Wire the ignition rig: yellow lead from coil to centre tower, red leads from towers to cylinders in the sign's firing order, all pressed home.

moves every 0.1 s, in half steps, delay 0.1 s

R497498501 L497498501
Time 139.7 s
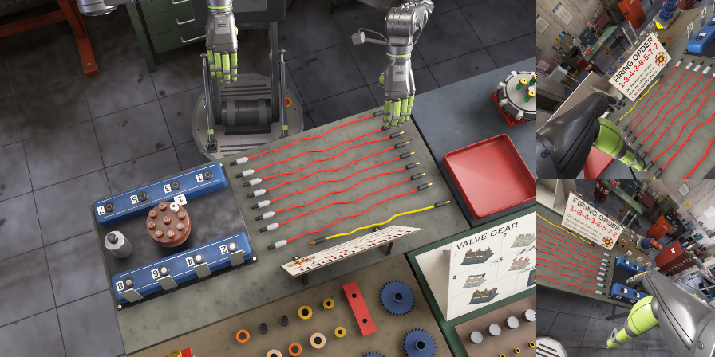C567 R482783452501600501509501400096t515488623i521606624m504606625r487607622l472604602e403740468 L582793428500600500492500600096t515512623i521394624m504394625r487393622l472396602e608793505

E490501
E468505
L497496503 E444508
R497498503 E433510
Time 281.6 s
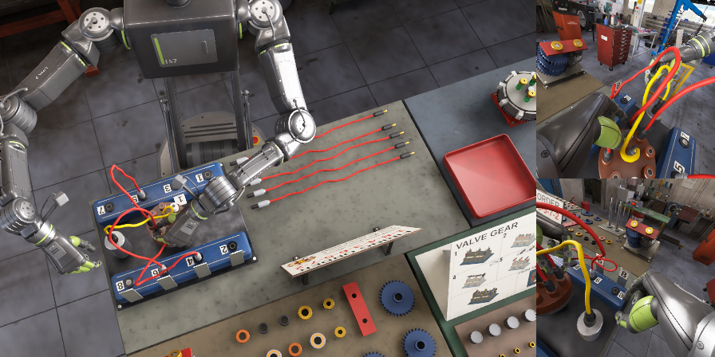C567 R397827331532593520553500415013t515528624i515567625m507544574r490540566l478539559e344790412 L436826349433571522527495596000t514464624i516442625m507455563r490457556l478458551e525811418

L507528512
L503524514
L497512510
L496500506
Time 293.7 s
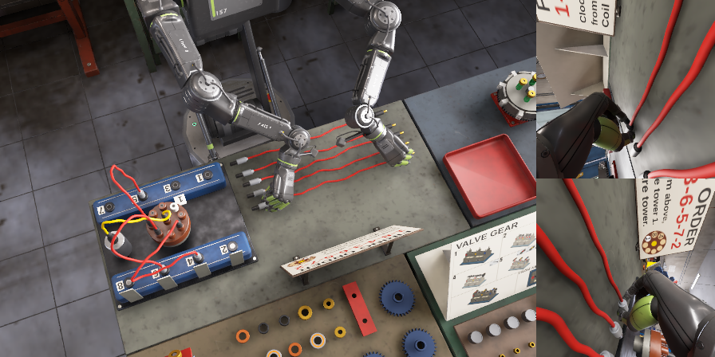C567 R506865384434571475535499406004t515535623i515562624m507544564r490541557l478541552e462795436 L611860422566571526462501593005t515468625i515441627m506456575r490460566l479461560e588803504

R492486504504500495500t501509498i502489497m500501500r499502500 L492484504498500506500t501484495i503515495
R482444509508500482500t502517494i503482493r500502500 L481440506494500517500t502478492i504522491m500500497r500500497l501500497
R475404512512500470500t502516494i503484494 L472400507488500528500t502480493i503520492m500500497r500500497l501499497
R473392518514500465500t502517494i503483494r500501499e407426462 L463390510486500533500t502479492i503521491m500500497r500500497
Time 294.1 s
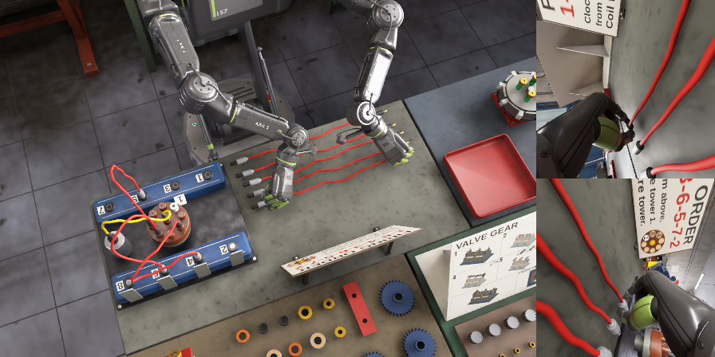C567 R506861384438575477535500406004t515535623i516561624m507545563r490542557l478541551e457791433 L610856423562575525462500593002t515466624i517442626m506456572r490460563l479461557e590800506

R475400519514498465500i503482494e412438474 L460400512486498535500t502478492m500500497r500500497l500500498e516480516
R477406517514498465500e413450483 L461406510486498535500m500500497r500500497l500500498e519462524
R480408516517498463500t502519493i503481493m500500499 L461412508485498537500t503478492m500500497l500500498
R481412519517498463500 L459412507485498537500t503481493i504520492m500500497r500499497l500499498
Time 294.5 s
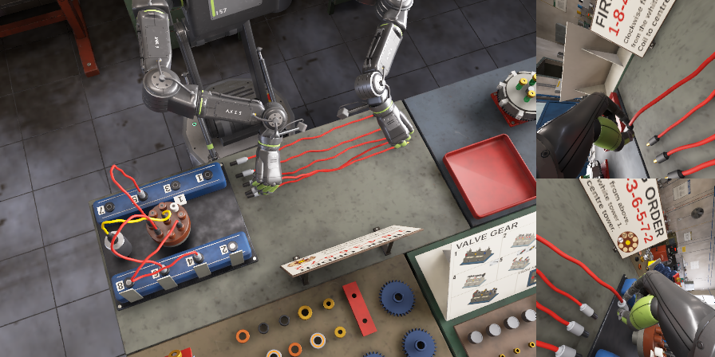C567 R501840388460590484536500407003t515535623i516561625m507545563r490543556l478541551e437777426 L601835425540590516462500592002t515466624i516442626m506456568r491460560l479461554e596793513

R481410517515500463500 L457410508484500535500i503519492m500500497
R483412518517500463500 L455412508484500535500t502488496i500513495m500500497l500499499
R485410520516498465500t502514495i502486495l500501499e436476508 L453414507485498537500t503491497i496510496r499499499l500499499
R489412519514498465500t502512496i501488496 L452414505486498535500t505491498i501510497m500499498
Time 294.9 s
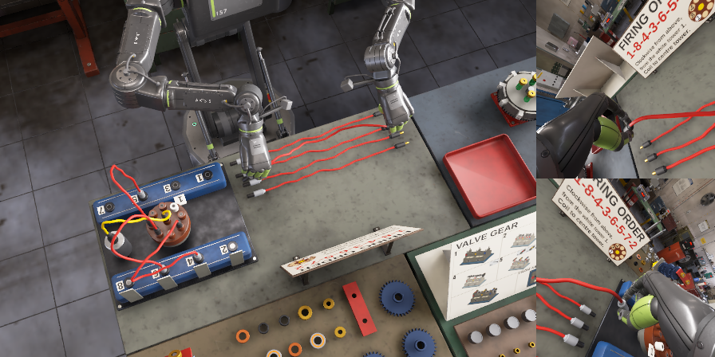C567 R499821391486599495537501407003t514535623i516561625m507545562r490543556l478541551e419772426 L591817426515599505462501592002t513465624i516442626m506456564r491459557l479460552e599787518

R491414520514498465500t502508498i501492498 L449414506486500535500t504490497r499499499l500499499
R493416521515498463500t502507498i501493498 L447418505486500535500
R495418521515498463500 L444422504485498537500e501482498
R497426522516500465500e463496510 L442430503485498537500t501490497r500498500
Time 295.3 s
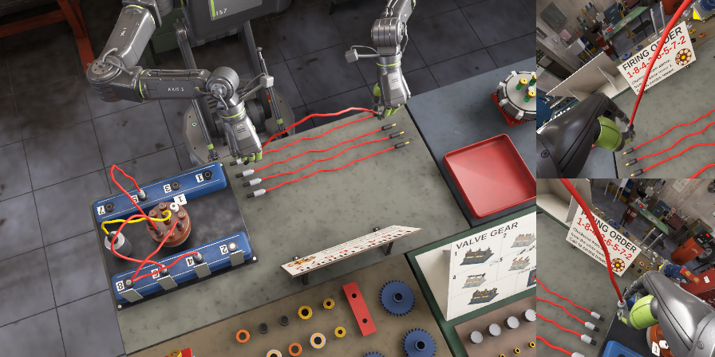C567 R498803395512599506538501408004t515535623i516561625m507545562r490543556l478542550e408769428 L579800427489599494461501592003t516466624i516442626m506455562r490459556l478458551e599783519

R498434523516498465500 L442438503486500535500
R503440522515498463500 L438446502484500535500
R505452523514498465500 L436456501486500535500
R507456523514500465500 L434460502485500537500
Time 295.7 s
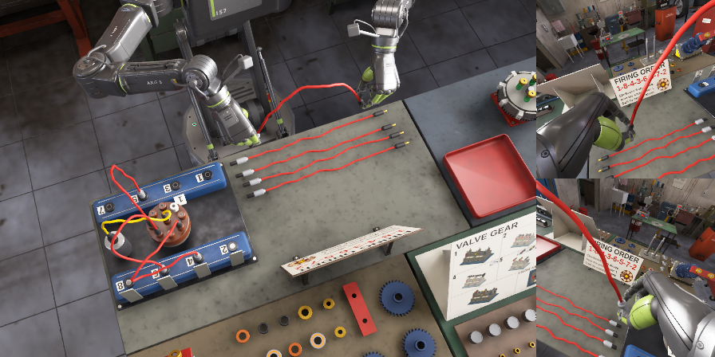C567 R499788400537591517539501408004t515535623i516562625m507545562r490543556l478542550e400769430 L565786426463592484460501592003t516466624i516442626m506455562r490457556l478458551e599782519

R506460525514498465500 L432464502485500537500
R508464526515498463500 L432468502484500535500
R507470522513500469500 L442472501486500529500
R504482514508500484500 L468484502492500516500t500490497
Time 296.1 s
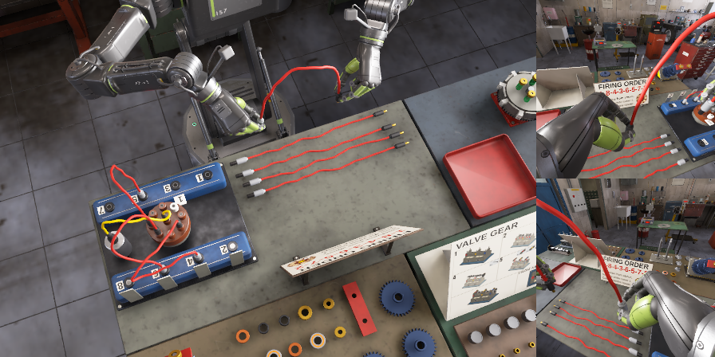C567 R502779405560576526540500408004t515535623i516562625m507545562r490543556l478542550e394774432 L550778426441576474460500592003t516466624i516442626m506455562r490457556l478458551e599785519

L491494501498500506500
hold
L501500503
hold
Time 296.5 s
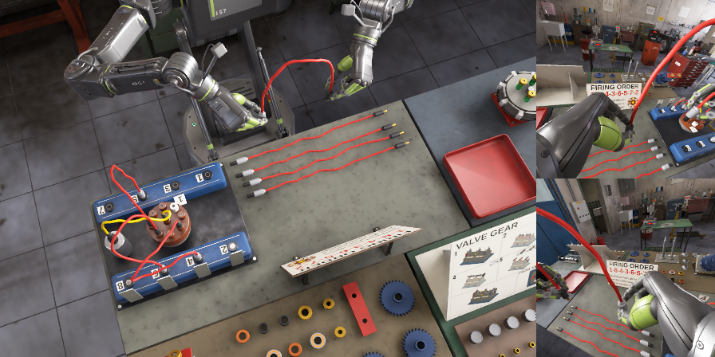C567 R503776407565570529540500408004t515535623i516562625m507545562r490543556l478542550e393775432 L546776426435571472460500592003t516466624i516442626m506455562r490457556l478458551e599787518

hold
L499498504
R501500504 L499500504
hold
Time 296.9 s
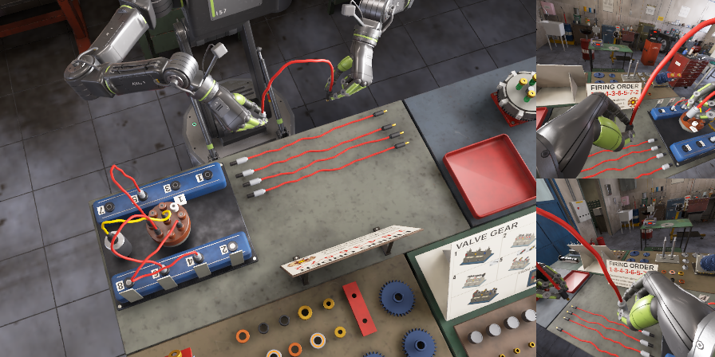C567 R503777407565571529540500408004t515535623i516562625m507545562r490543556l478542550e393775432 L546777426435571472460500592003t516466624i516442626m506455562r490457556l478458551e599787518

hold
hold
B500499498
B500497490
B499492476
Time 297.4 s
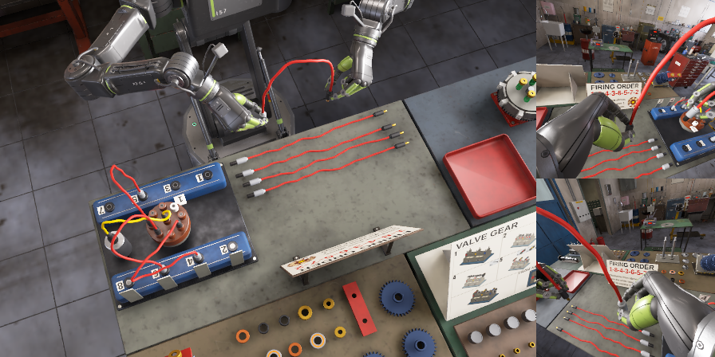C567 R503777407565571528540500408004t515535623i516562625m507545562r490543556l478542550e393775432 L546777426435571472460500592003t516466624i516442626m506455562r490457556l478458551e599787518

B499487461
Lt499490497 B498482448
B498479439
B497476432
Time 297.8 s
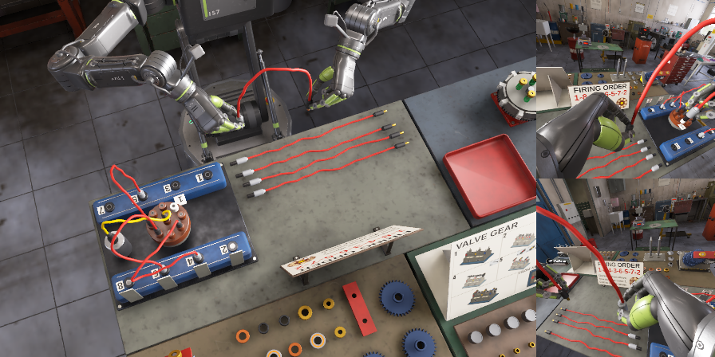C567 R485777403567571521530500405004t515535623i516562625m507545562r490543556l478542550e378775440 L530777417433571479470500595003t516466624i516442626m506455562r490457556l478458551e591787503

B497475427
R500496504 B497475426
B497476427
B497477432
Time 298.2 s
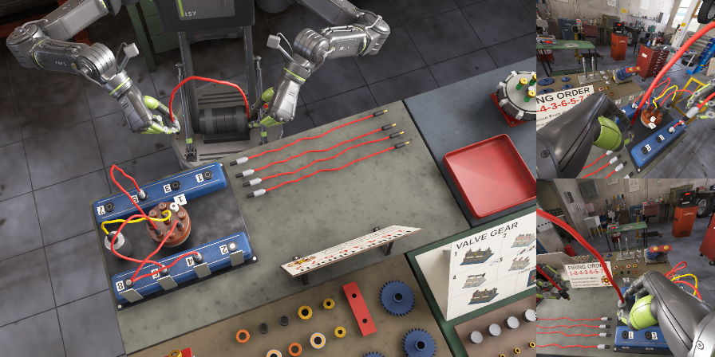C567 R445777400571571507509500400004t515535623i516562625m507545562r490543556l478542550e349775459 L492777405430571494491500600003t514466624i516441626m506455562r490457556l478458551e572787476

B497480440
B498483450
Lt502491497 B499487462
B499492476
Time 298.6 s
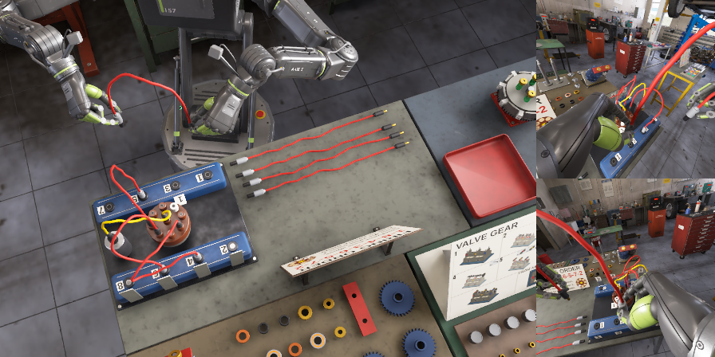C567 R411777405571570494491500400004t515535623i516562625m507545562r490543556l478542550e329775480 L458777401430571507510500600003t514466624i516441626m506455562r490457556l478458551e550787457

B500497490
hold
hold
hold
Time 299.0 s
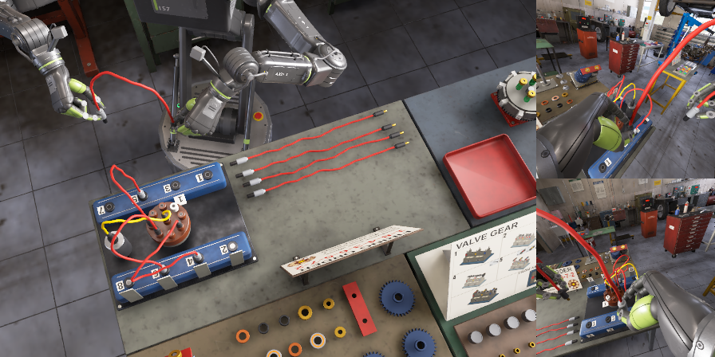C567 R404777407570570491486500401004t515535623i516562625m507545562r490543556l478542550e324775486 L451777401430571510514500599003t515466624i516442626m506455562r490457556l478458551e545787452

hold
hold
hold
hold
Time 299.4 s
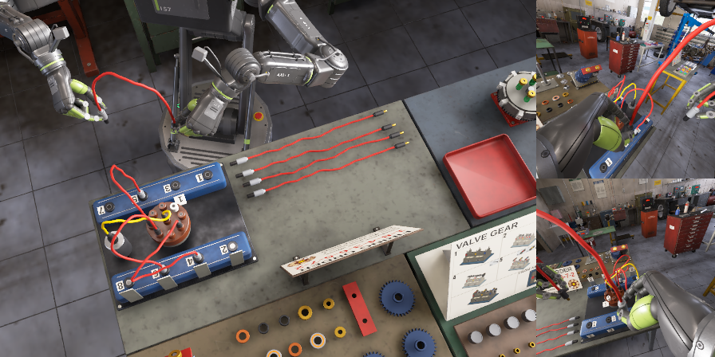C567 R405777407570571491486500401004t515535623i516562625m507545562r490543556l478542550e324775486 L451777401430571510514500599003t515466624i516442626m506455562r490457556l478458551e545787452

hold
R497498484500498500500 L493498485500484500500
R491498469500496500500 L481498469500470500500
R487498460500496500500 L473500463500464500500t502489497i502511496
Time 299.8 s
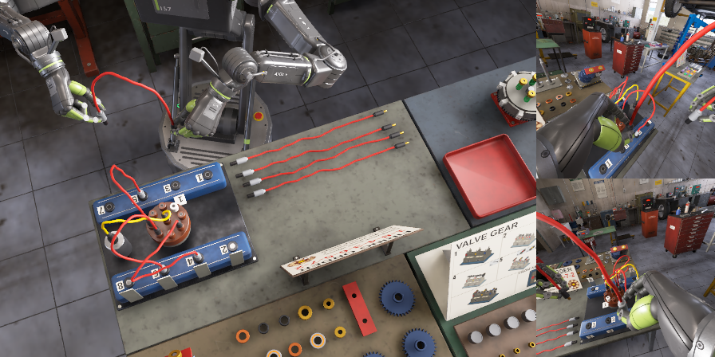C567 R404777405570571491487500401004t515535623i516562625m507545562r490543556l478542550e325775485 L450777398430571504506500600003t515466624i516442626m506455562r490457556l478458551e544786452

R487498460502496500500 L473500463500464500500t502490497i502510496
R488496462502496500500 L475498462500464500500
R490496463500496500500 L476498464500464500500
R490496463500496500500 L476498464500462498500
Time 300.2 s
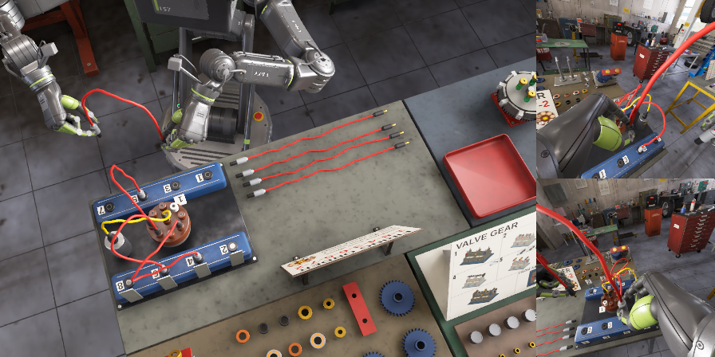C567 R401777396571571495491502400004t515535623i516562625m507545562r490543556l478542550e329775480 L445777389431571486480500598003t515466624i516442625m506455562r490457556l478458551e536784446

R490496463500496500500 L476498464500462498500
R488498462500496500500 L475498462498462500500t501489497i501511497
R489500461500496500500 L475502462498464500500t502486496i502513495
R490502463500496500500 L473502463500464500500t501489497i501511496
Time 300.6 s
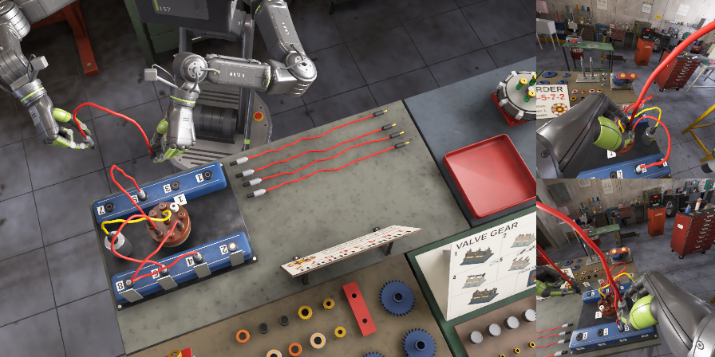C567 R399777387571571498494503400004t515535623i516562625m507545562r490543556l478542550e333776475 L440777380438571467453501588003t515466624i516442626m506455562r490457556l478458551e524781441

R490504463500496500500 L475504462500464500500t501491497i501510496e431480484
R489508461500496500500e529496475 L475508462500464498500e426476488
R492516463 L475514462500464498500i502510497
R492534463500498500500 L474524465500464500500t502489497i502511497
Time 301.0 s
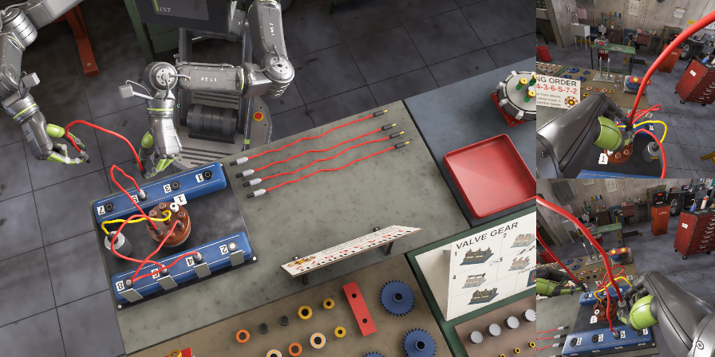C567 R396779379571570501498503400004t515535623i516562625m507545562r490543556l478542550e339776470 L434778370450571451432501573003t515466624i516442625m506455562r490457556l478458551e510777438

R493560467500496500500 L479542470500468500500t502487496i502513496
R495580479 L488556482500480500500t501489497i501511496r500500499
R499596494 L497564497t501491497i501510496
R502604502e492552508 L505568503
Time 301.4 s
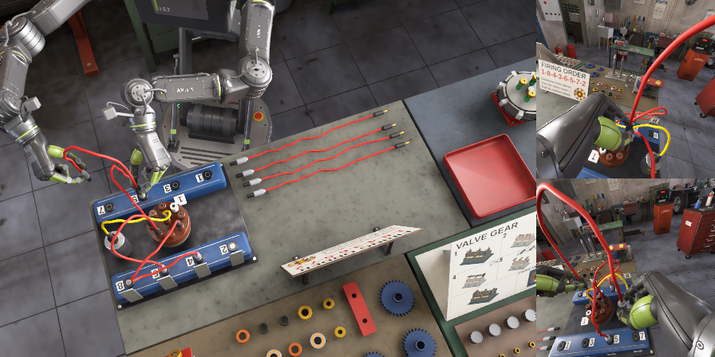C567 R394794372571570502500504400004t515535623i516562625m507545562r490543556l478542550e343781467 L431788364460571443419501558003t515466624i516442626m506455562r490457556l478458551e496779437

R503604503 L505568505
R503604503 L503570503e507538503
R502604502 L501572504e505534503
R502596500 L503572503e505534503
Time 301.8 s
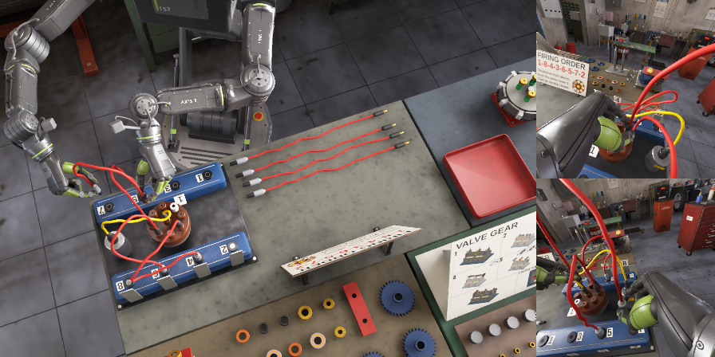C567 R394817373571570502500503400004t515535623i516562625m507545562r490543556l478542550e341792469 L431804364459571443419501559003t515466624i516442625m506455562r490457556l478458550e498787437

R502584502 L503570503
R502562502 L503556503
R502542502 L503542503
R503520503 L503522503
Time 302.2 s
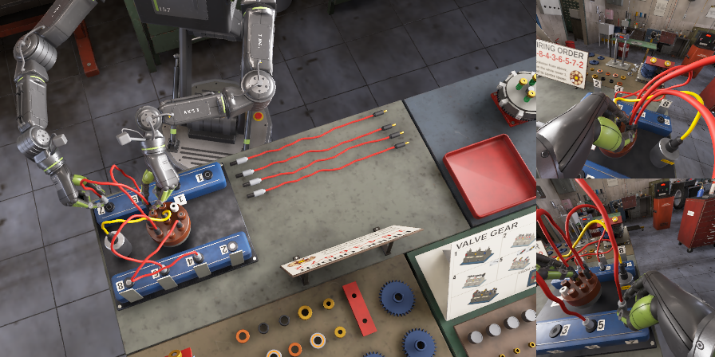C567 R394834373571570502499503400004t515535623i516562625m507545562r490543556l478542550e343801470 L431818364459571443419501559003t515466624i516442625m506455562r490457556l478458550e499795438

hold
hold
L502498502
hold
R502496502
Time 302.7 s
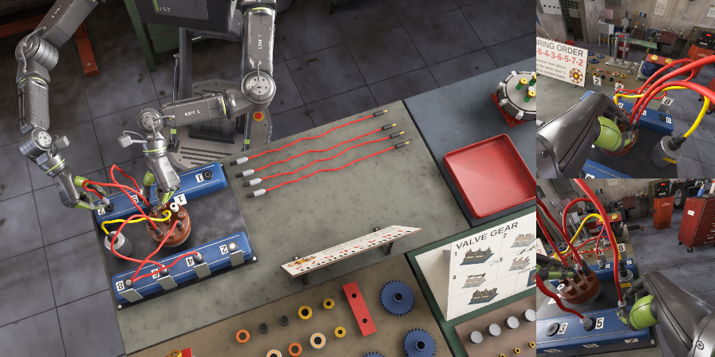C567 R394835373571570502499503400004t515535623i516562625m507545562r490543556l478542550e343803470 L431820364459571443419501559003t515466624i516442625m506455562r490457556l478458550e499797438

hold
hold
R502496502
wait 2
R499500506 L501502504
R496506509 L498504502
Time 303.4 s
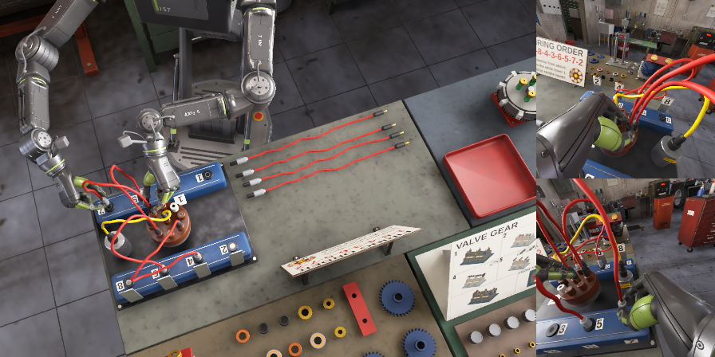C567 R394835372571570502499503400004t515535623i516562625m507545562r490543556l478542550e343803470 L431820364459571443419501559003t515466624i516442625m506455562r490457556l478458550e499797438

R495512507
R499514504 L502500502
R502512502 L503502503
R504508501 L503506503
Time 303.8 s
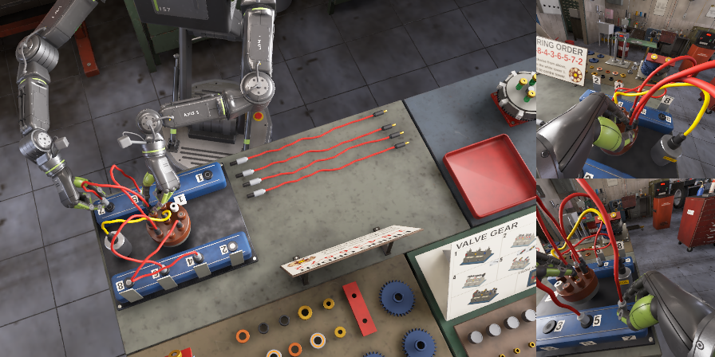C567 R393838373571570502499503400004t515535623i516562625m507545562r490543556l478542550e343804471 L430821364459571443419501559003t515466624i516442625m506455562r490457556l478458550e499797438

R503504503 L502506502
R503504503 L502506502
R501504504 L502504502
R503504503 L503504503
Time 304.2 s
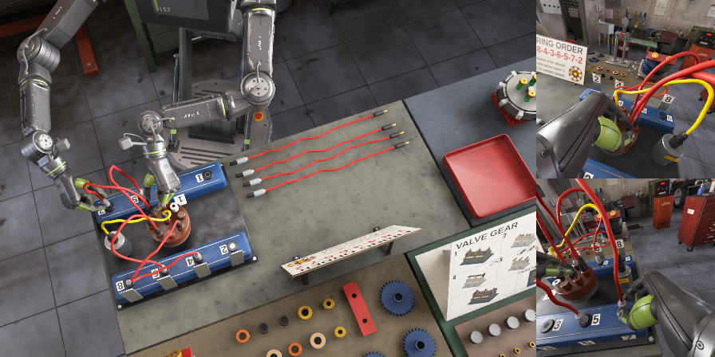C567 R393840373571570502499503400004t515535623i516562625m507545562r490543556l478542550e343805471 L430823364459571443419501559003t515466624i516442625m506455562r490457556l478458550e499798439

hold
L502498502
R502496502
hold
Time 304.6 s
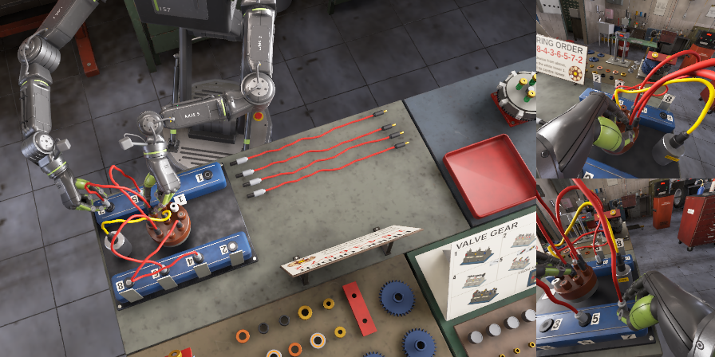C567 R393841373571570502499503400004t515535623i516562625m507545562r490543556l478542550e343806471 L430823364459571443419501559003t515466624i516442625m506455562r490457556l478458550e499798439

hold
hold
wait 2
L502496502
hold
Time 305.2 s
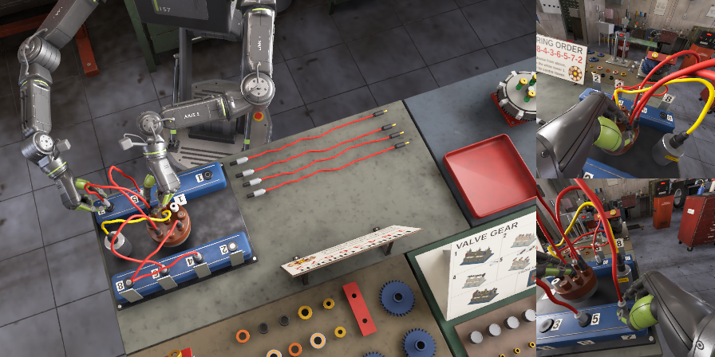C567 R393841373571570502499503400004t515535623i516562625m507545562r490543556l478542550e343806471 L430823364459571443419501559003t515466624i516442625m506455562r490457556l478458550e499798439

hold
R503506503t501512496i501488496m500500501l500499501 L504502501t501485495i502514495m500500501
R503516505t501514495i502486495 L504510501t502483494i503516494
R504528507t501515495i502485495 L503522503
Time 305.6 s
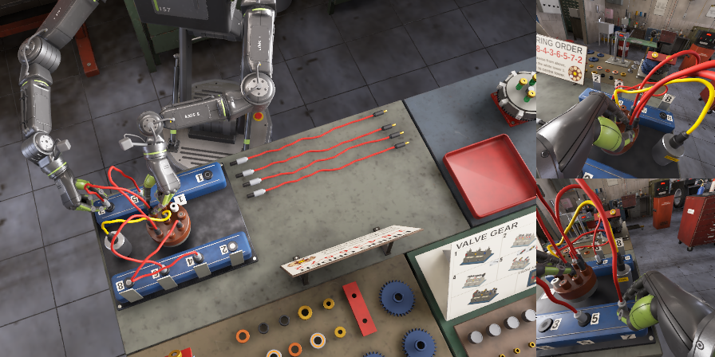C567 R393842373571570502499503400003t515535623i516561625m507545563r490543556l478542551e343806471 L431823364459571443419501559003t515466624i516442625m506455563r490457556l478458550e499798439

R500540510t501517494i503483494l501500500 L499532504t501482494i503518493e495510503
R499540513t502520492i503480492 L495536505t501478492i503522491
R499544515t502523490i504476490 L493536506t501475490i504525488
R504544509t502525489i504472487 L495532497t501472488i503529486
